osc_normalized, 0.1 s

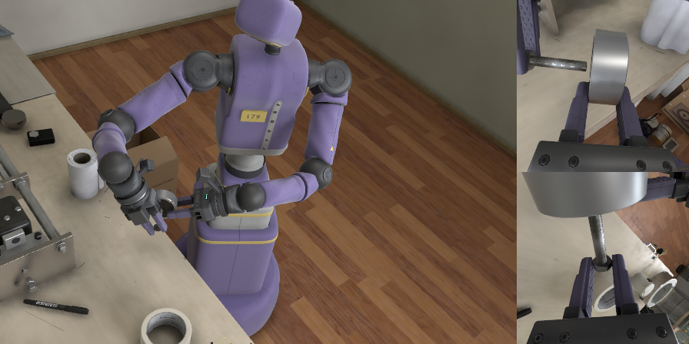R 403 -264 120, 13 48 -87, 7 87 49, 18. L 332 -225 101, -10 -93 -35, -99 13 -5, 26. Camera 1186 -302 1063, -70 21 -69, 13 98 16

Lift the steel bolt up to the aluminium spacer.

[0.000, 0.000, 0.000, 0.000, 0.000, 0.000, 1.00, 0.014, -0.001, 0.001, -0.004, 0.003, -0.008, 1.00]
